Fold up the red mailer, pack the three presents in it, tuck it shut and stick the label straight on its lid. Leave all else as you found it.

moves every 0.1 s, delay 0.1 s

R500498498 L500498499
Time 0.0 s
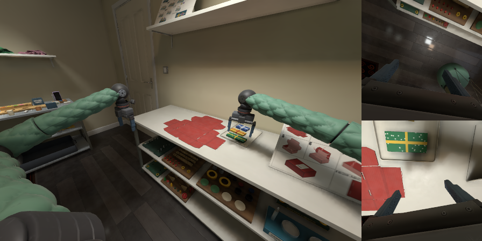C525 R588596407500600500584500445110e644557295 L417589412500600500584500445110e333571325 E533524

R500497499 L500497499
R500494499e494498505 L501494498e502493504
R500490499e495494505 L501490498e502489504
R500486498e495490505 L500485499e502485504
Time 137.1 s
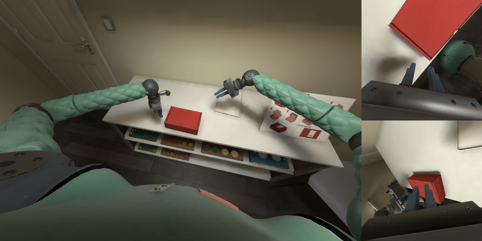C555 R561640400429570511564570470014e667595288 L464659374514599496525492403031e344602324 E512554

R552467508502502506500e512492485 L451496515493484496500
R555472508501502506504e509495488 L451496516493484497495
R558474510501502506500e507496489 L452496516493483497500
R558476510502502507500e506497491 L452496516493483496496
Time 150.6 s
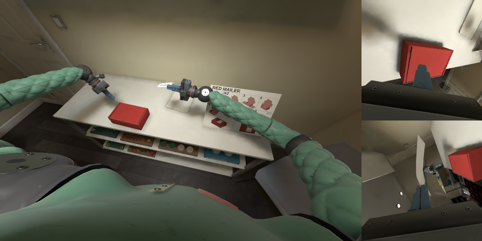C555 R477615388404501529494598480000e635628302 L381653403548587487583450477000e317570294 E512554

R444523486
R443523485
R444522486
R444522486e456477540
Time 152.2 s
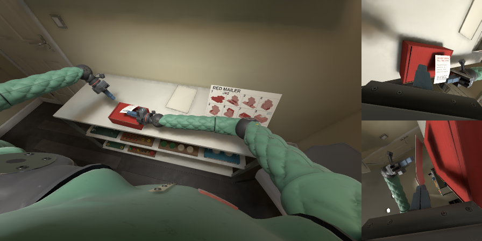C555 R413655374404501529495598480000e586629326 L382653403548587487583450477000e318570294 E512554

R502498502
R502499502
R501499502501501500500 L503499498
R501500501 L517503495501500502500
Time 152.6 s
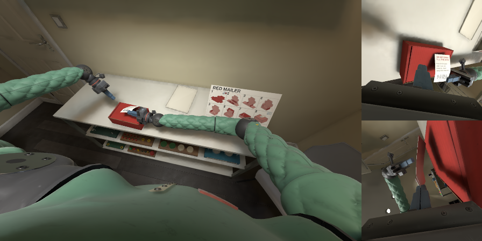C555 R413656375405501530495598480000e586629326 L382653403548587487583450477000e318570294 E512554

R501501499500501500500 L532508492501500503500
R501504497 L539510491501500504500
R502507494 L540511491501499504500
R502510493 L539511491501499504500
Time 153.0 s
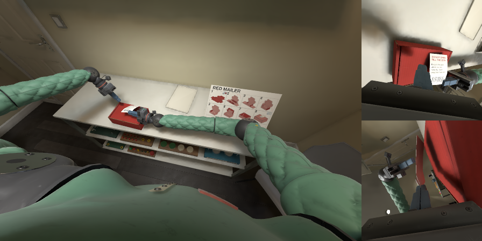C555 R414657376405501531494598480000e585631325 L393657401545589488585453476000e319573296 E512554

R502513492 L538513490501500503500
R501513492 L536518490
R500511493e493494506 L532522491
R500506495e493492507 L519514494
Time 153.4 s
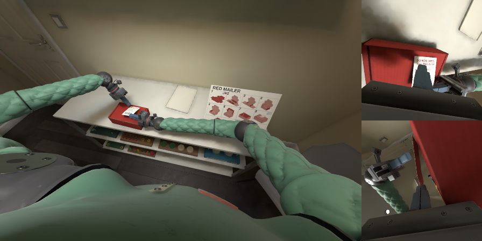C555 R414663374405501531494598480000e585632324 L409664397541590489587457476000e322580300 E512554

Re494494506
L501497499
hold
hold
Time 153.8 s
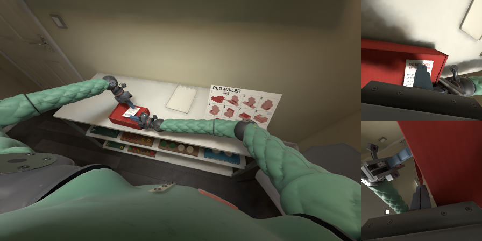C555 R414665373405501531494598480000e584632325 L414668396541590489587457476000e324583301 E512554

hold
hold
L501498500500500501500
hold
hold
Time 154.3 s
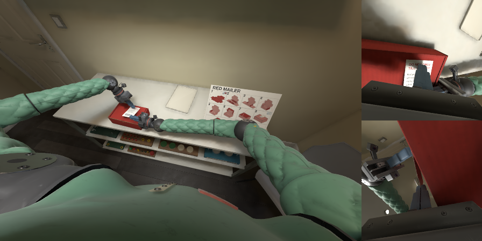C555 R414665373405501531494598480000e584632325 L414668396541591489587458476000e324583301 E512554

L500498498
hold
L501501499
L501507499
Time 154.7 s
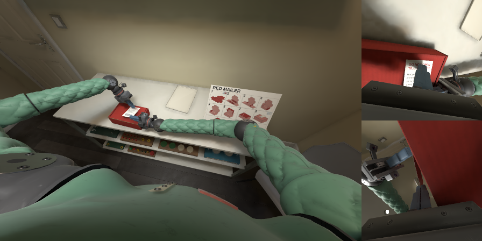C555 R414665373405501531494598480000e584632325 L414668396541591489587458476000e324583301 E512554

R501498499500500500510 L501509499
R501497499500500500507
R500495498500500500510
R500495498
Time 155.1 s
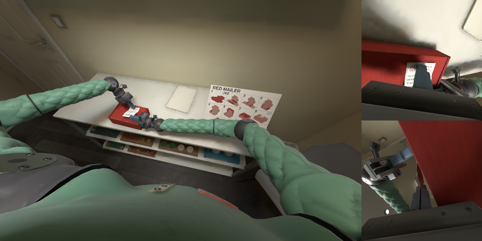C555 R414665373405501531494598480009e584631325 L414670396541591489587458476000e324584301 E512554

R500495498500500500510
R501495498
R499495494
R497496486
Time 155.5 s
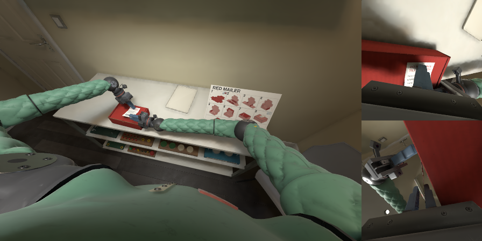C555 R414664373405501531494598480014e585632325 L414670396541591489587458476000e324584302 E512554

R496497481
R496498479
R495496483500502500495e494509493
R496498489499506499500e492506496
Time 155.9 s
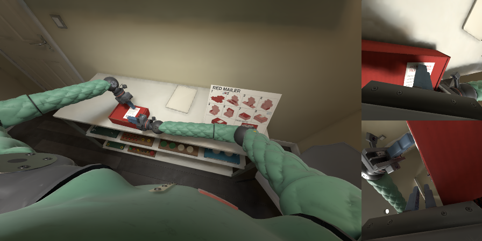C555 R412663367405501531494598480014e585638320 L414670396541591489587458476000e324584302 E512554

R496498494498508499500e491497504
R497500495498508499500
R497500496498509498500
R497500495498509498500
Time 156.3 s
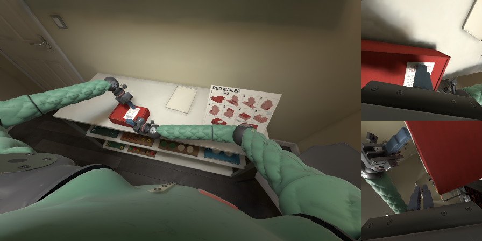C555 R410664364409503540494597478008e583636322 L414671397541591489587458476000e324584302 E512554

R497500496498509498500
R496501495497512497492
R493502491495522495500 L501500499
R491509490493527494500e458513495
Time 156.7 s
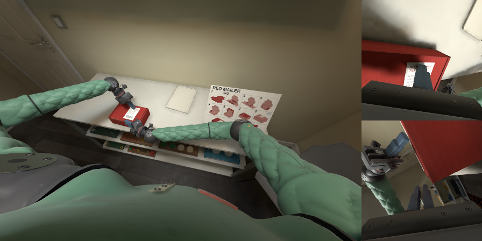C555 R408665362416508554494597476002e577632326 L414670397541591489587458476000e324584302 E512554

R492522493494522495500e460520487
R496527503497513497500e473518486
R500524511499506499500e485511491
R503515513
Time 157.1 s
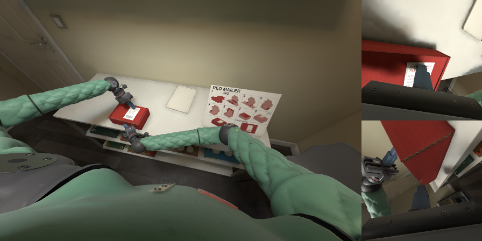C555 R406673361437518575492595470000e564638322 L415670397541591489587458476000e325584302 E512554

R503506507 L501501499
L500501496
L498501488
R500498499 L495501479
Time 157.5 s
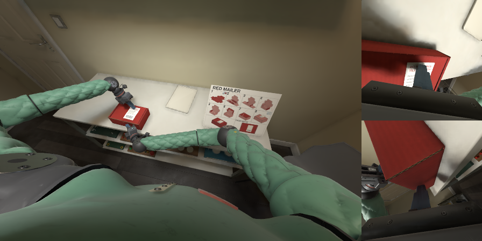C555 R406677364438518576492595470000e563640321 L414670396541591489587458476000e324584301 E512554

L494502475
L494502475
L495502475
L495502476
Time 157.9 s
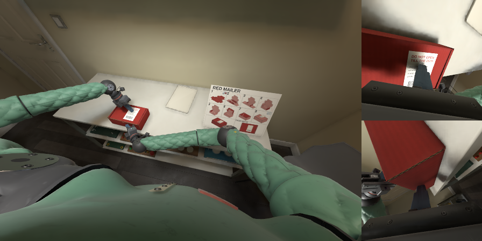C555 R406677364438519576492595470000e563640321 L412670389541591490587458476000e321578296 E512554

L495502477
L495502476
L495502475
L496502478
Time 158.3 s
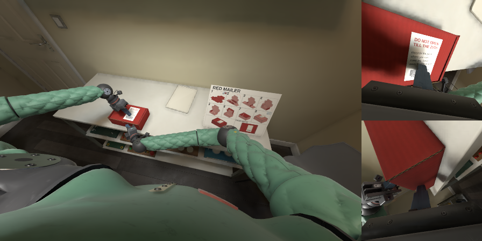C555 R406677364438519576492595470000e563640321 L410671380541591490587458476000e317572292 E512554

L497501486
hold
hold
L501501498
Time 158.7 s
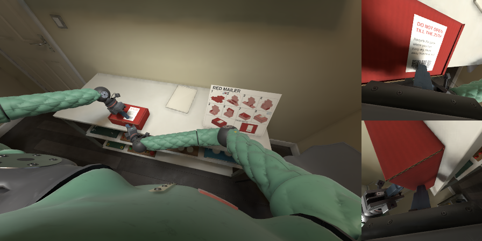C555 R406677364438519576492595470000e564640321 L408671375541591490587458476000e316568289 E512554

R504493497500501500516 L499493500499500500516
R513481488 L493474504
R521471480501500500528e520493505 L485460510500500501528
R526469478e524490506 L475462513501500502500
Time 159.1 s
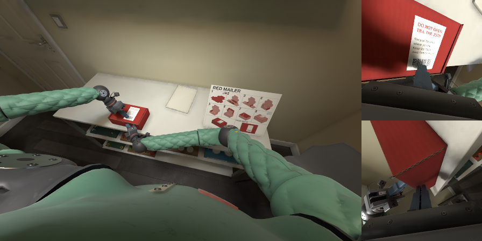C555 R409674362438519576492595470012e567639321 L407667375541590489587457476000e316566288 E512554

R530471480500500500511e527491505 L466469515501500502539
R532473482e528491503 L459476517501500502500
R532474484500500500511e529491503 L456480518500500503533
R533473484e529490502 L454480518501500503500
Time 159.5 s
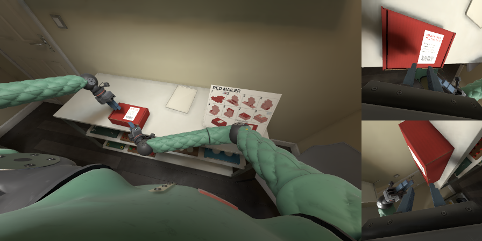C555 R420662354438519576492595470039e579635323 L393654382539592490588460476038e313557285 E512554

R528478486e524492501 L455480518501500503510
R516486492e512494501 L454479518501500504500
R504495497e500498501 L463484514
Re497500501 L481491507
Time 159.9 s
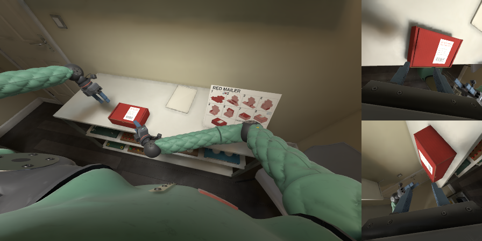C555 R431654349438519576492595470050e590632324 L373646391534593491590464475059e313552283 E512554

L496497501500500501500
L501498499
hold
hold
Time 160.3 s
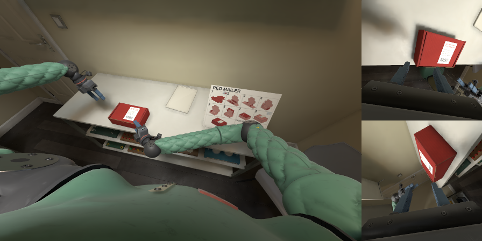C555 R431654349438519576492595470050e590632324 L368644393533594491591465475059e313552283 E512554

hold
L501499498
hold
L501498498
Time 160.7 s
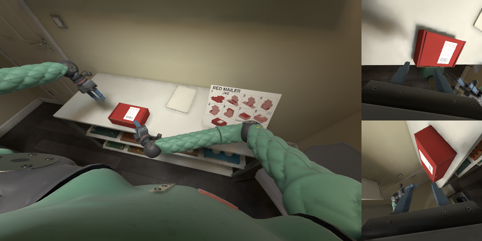C555 R431654349438519576492595470050e590632324 L368644393533594491591466475059e313552283 E512554

hold
hold
hold
hold
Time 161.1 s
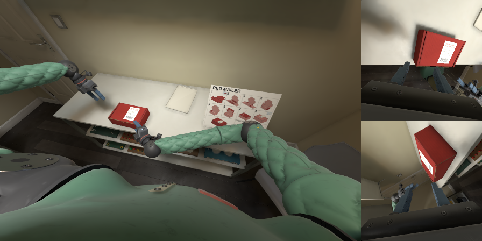C555 R431654349438519576492595470050e590632324 L368644392533594491591466475059e313552282 E512554

hold
hold
hold
hold
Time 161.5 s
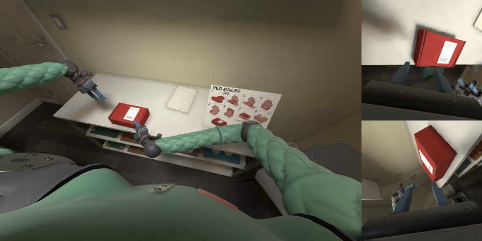C555 R431654349438519576492595470050e590632324 L368644392533594491591466475059e313552282 E512554

done
